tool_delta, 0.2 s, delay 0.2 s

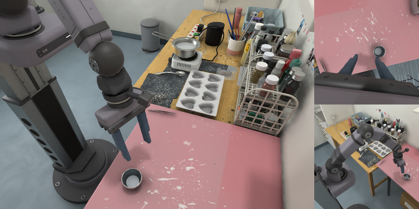R -64 479 307, 15 98 -15, -69 0 -72, 68. Camera 581, -1 71 71, 100 1 0

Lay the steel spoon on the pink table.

R451409488504498484485
